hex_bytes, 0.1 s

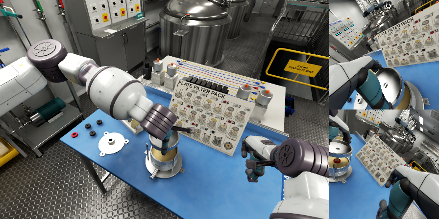R 297 524 287, 1 100 -1, 14 1 99, 26, tips 24 26 134, 25 90 136, 9 54 93. L 11 571 439, -1 100 0, 0 0 -100, 119, tips 21 12 152, 30 -135 149, 6 -133 154. Base. Camera 773, 2 68 73, 100 -2 0

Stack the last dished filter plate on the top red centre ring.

800800800800800800C6F800800800800800800800800800809808832800800800122800800800800800800800800800800800800
